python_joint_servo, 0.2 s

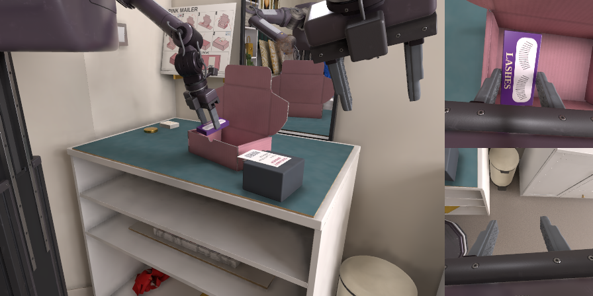R joints 77 76 -74 124 -62 -9 75, 497 -219 292, 48 30 -82, 80 -54 26, 60. L joints 42 94 -79 130 -45 -41 -27, 330 389 108, 31 22 -92, 63 -78 3, 50. Torso joints 816. Base. Camera 275 -556 343, 9 94 -32, 100 -10 1
right.servo_j([1.349, 1.318, -1.283, 2.164, -1.076, -0.159, 1.311])
right.gripper.move(0.060)
left.servo_j([0.725, 1.638, -1.386, 2.268, -0.792, -0.712, -0.465])
left.gripper.move(0.050)
torso.move(0.816)
base.move(0.000, 0.000, 0.000)

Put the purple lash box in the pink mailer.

right.servo_j([1.349, 1.322, -1.283, 2.168, -1.074, -0.159, 1.312])
left.servo_j([0.713, 1.464, -1.371, 2.040, -0.875, -0.559, -0.497])
left.gripper.move(0.047)
